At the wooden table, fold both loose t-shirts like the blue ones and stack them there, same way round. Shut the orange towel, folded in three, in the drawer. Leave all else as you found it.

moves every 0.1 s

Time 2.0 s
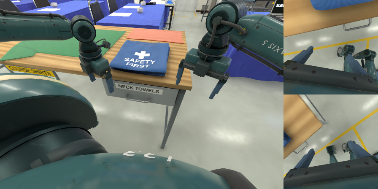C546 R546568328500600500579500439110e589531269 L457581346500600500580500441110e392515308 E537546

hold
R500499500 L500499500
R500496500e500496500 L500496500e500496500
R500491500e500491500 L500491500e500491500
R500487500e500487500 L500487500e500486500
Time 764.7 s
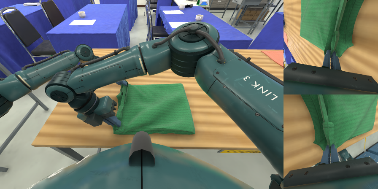C548 R476597303545590499590455499005e524528308 L479599356566575499425566501004e396558297 E500548

L496504501500500499500e498503497
R499502500 L498502500500500499500e499501499
hold
hold
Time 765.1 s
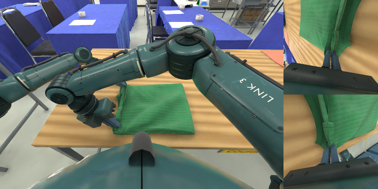C548 R475598302544590499590456499005e523529308 L478600356567574499426567501004e395558297 E500548

hold
hold
R499499500500500501510 L499500500500500501510
R498499500500500502506 L499499500500500501506
R498499500500500503500 L499499500500500502500
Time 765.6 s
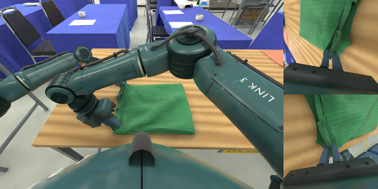C548 R474598302542591499591458499011e523528308 L478599356566575499425566501011e395558297 E500548

R499499500500500503505 L498500500500500502505
R499499500500500502500 L498500499
R498500500500500502500 L498500500500500501500
hold
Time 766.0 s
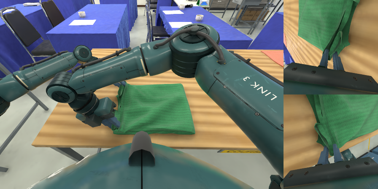C548 R473598302539592500592461499017e525528309 L477599356564576499424564501016e395557297 E500548

L500500500
hold
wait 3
R496501500500500504500 L495500500500500507500
R492502501500500509500 L491500500500500513500
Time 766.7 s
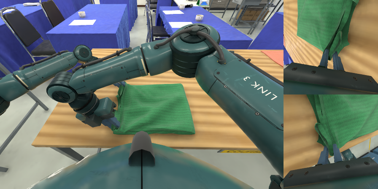C548 R473598302537593499593463499017e526528309 L476600356561579499421561501016e396556297 E500548

R491502500500500511500e510497504 L490499500501500515500
R490502500500500511500 L489501500500500515500
R489501500501500510500 L489500500500500514500
R489501500500500510500 L489500500500500514500
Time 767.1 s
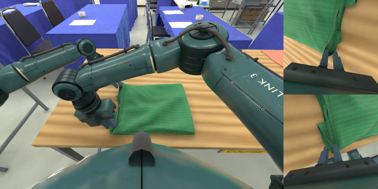C548 R468599303521598500598479499017e530528311 L471599356543590500410543501016e397551300 E500548

R490501500500500510500 L489501500500500513500
R490501500500500510500 L489501500500500511500
R490501500500500509500 L488501500500500510500
R489501500500500509500 L488500500500500510500
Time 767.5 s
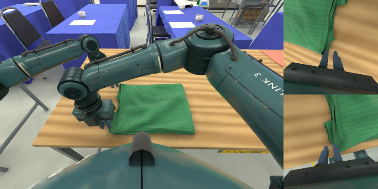C548 R464599303507600500600493499017e533529312 L466600356526596500404526501016e399547302 E500548

R489501500500500510500 L487501500500500510500
R490501500500500509500 L488501500500500509500
R494500500500500505500 L493501500500500506500
hold
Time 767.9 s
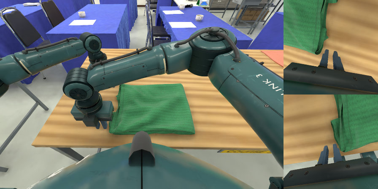C548 R460599303496600500600504499017e536531313 L462600356514599500401514501016e400545303 E500548

hold
hold
R503482502500500503500 L495483500500498504500e501488502
R507464504500500505500 L491467500500496507500e503478504
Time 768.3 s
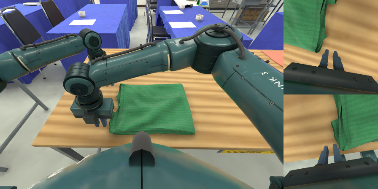C548 R461594303492600500600508499017e538529313 L460595357510600500400510499016e401543303 E500548

R511461504501501506500 L491464499500495508500
R513468504501500505500 L490472499499494508500
R517477505500497502500 L489479501499494506500
R521483504500495500497 L490483502500494502500
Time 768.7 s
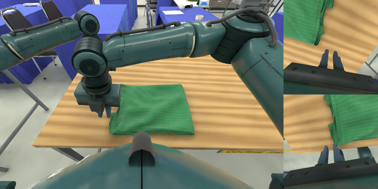C548 R467582305487599500599513502015e548523315 L456584357500600500401500490016e401536305 E500548

R527485504500494499500 L489485503500494500500
R532487505500494498500 L489487503500494500497
R537489505500494498500 L490488504500494500500
R540489505500494498500e537494495 L490489505500494500500
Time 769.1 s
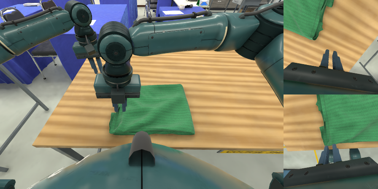C548 R482576307488599500599512511014e562521315 L451578358501600500402501480013e400534303 E500548

R543491505500494498500e540494492 L490490506500494500500e499493499
R544492504500494498497 L491492505500494500500
R545493503500494498500 L493493505500494500500
R544496503500494497500 L495496504500494500503
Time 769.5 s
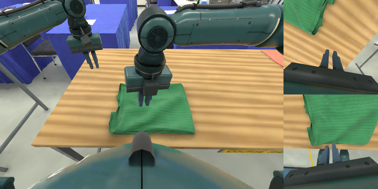C548 R502571309491600500598509520011e580519310 L447574361501600500404501471013e399530303 E500548

R542498503500494498500 L497497502500494500500
R540499502500494498500 L498498501500495501495
R539500502500493498500 L499499501500496501500
R539500502500493498500 L500500500500496500500
